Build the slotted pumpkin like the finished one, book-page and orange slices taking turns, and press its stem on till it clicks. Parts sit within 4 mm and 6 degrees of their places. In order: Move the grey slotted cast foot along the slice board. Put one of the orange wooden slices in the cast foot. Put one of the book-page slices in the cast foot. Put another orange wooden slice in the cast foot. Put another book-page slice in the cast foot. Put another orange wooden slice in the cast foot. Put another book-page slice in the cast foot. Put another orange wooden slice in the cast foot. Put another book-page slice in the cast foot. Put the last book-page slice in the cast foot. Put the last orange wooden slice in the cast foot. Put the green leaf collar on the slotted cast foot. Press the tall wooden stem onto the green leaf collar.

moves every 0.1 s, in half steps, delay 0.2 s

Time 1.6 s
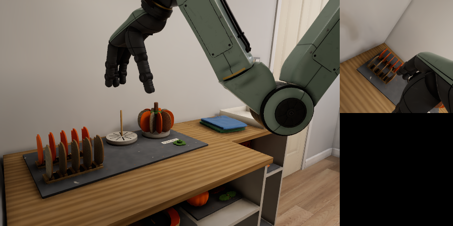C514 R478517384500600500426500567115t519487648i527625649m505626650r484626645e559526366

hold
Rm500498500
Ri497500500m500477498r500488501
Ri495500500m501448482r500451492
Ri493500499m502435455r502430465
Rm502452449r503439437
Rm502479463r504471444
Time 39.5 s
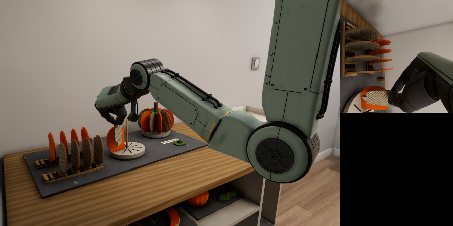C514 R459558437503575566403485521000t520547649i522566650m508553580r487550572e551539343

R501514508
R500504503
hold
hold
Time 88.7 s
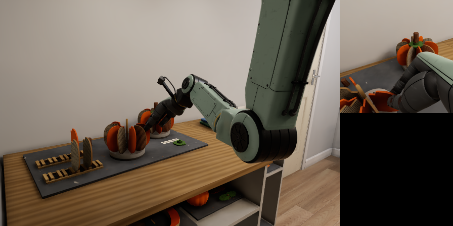C514 R482568465435575495501507600000t520543649i522561650m508552581r487550571e547538356

Rt501506499i500500499m500501499
Rt500502499m500500499
Rt500499500i500501500m500499500
Rm500499501
Ri499502501
Rt500500499i499504501
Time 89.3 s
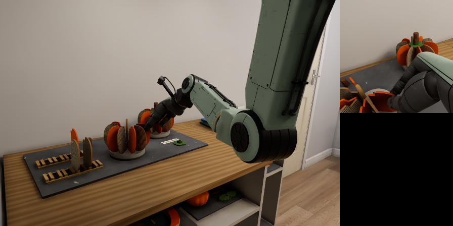C514 R482568465435576495501507600000t519541649i523560650m508552580r487550571e547538356

Rt500498500i499506502
Rt501494500i499510501m500500502r500499502
Rt500494500i499510500m500500505r500499505
Rt500497499i499510500m500500506r500499506
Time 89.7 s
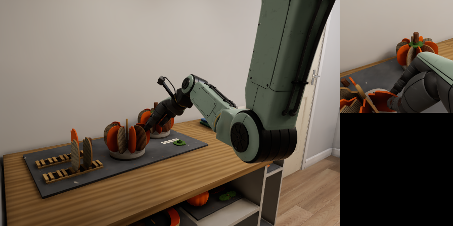C514 R482568465435576495501507600002t519539649i522566651m508552581r487550572e547538356

Rt500501500i500505499m500501506r500500505
Rt500502500i500501499m500500503r500500504
R503496500t500503500m500501502
R514482501t500503499
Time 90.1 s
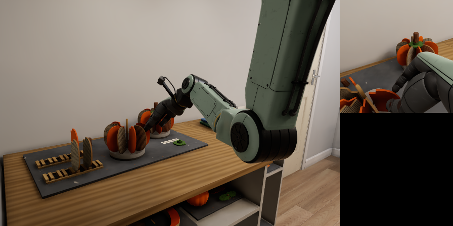C514 R482568465435576495501507600008t520536649i521574651m508552588r487549578e547538356

R527468502t500502500
R524462493498506499500
R511464480498512496500
R489474460496520492500
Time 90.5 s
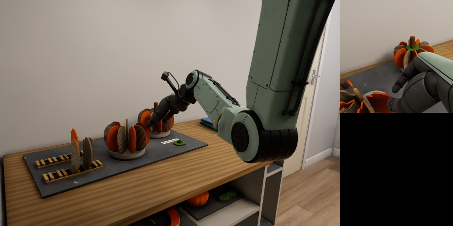C514 R486563465435576496503508600005t520539649i521573650m508553589r487549580e547538355

R471482447498526490500
R463488441500530490500
R460492441501530493500
R459494443499528494500
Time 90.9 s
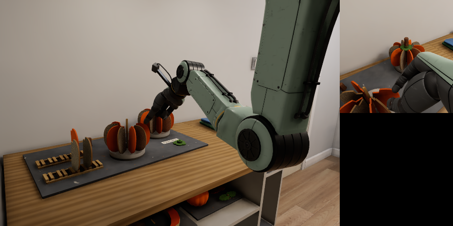C514 R482558455440580507522508597005t520539649i521573650m508553589r487549580e549539347

R459496446499528494500
R458498447501530496500
R455500445500530497500
R454502442501530498500
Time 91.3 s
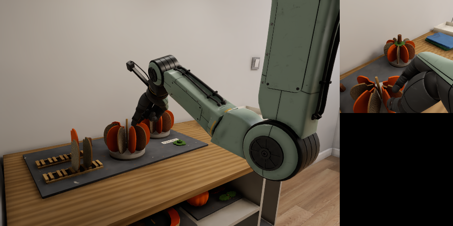C514 R474557444446582519541506591005t520539649i521573650m508553589r487549580e550539344

R452502442503532500500
R449504440503532500500
R444508436502536501500
R438510434503538503500
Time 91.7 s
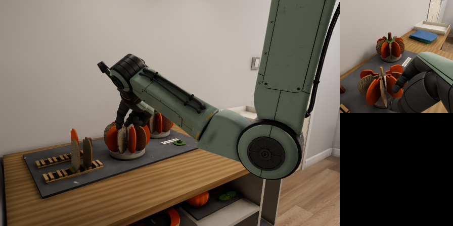C514 R464557432453582534562503578005t520539649i521573650m508553589r487549580e547539346

R438512436505536504500
R443514446503532505500
R452520463503524505500
R461524481502516504500
